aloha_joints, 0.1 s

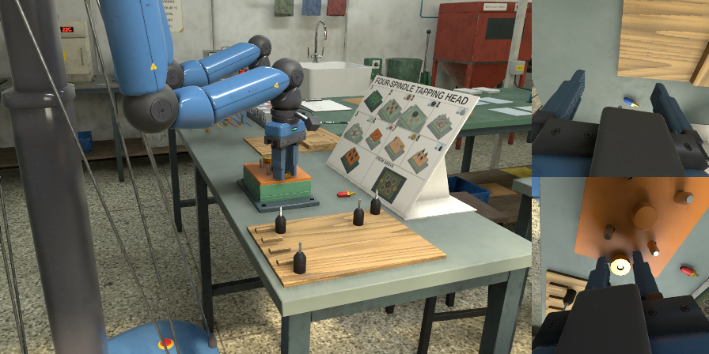R joints -24 -1 104 0 -103 -101, 397 -72 80, 0 0 -100, 81 58 0, 34. L joints 22 5 103 0 -108 67, 432 361 115, 0 0 -100, 100 -2 0, 94. Torso joints 770. Base. Camera 126 -1031 415, 22 92 -33, 97 -23 0
[0.391, 0.084, 1.802, -0.002, -1.888, 1.161, 1.00, -0.424, -0.019, 1.808, 0.004, -1.792, -1.770, 0.37, 0.770, 0.000, 0.000, 0.000]

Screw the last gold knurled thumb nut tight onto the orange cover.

[0.391, 0.084, 1.802, -0.002, -1.888, 1.161, 1.00, -0.426, -0.022, 1.810, 0.002, -1.787, -2.244, 0.37, 0.770, 0.000, 0.000, 0.000]
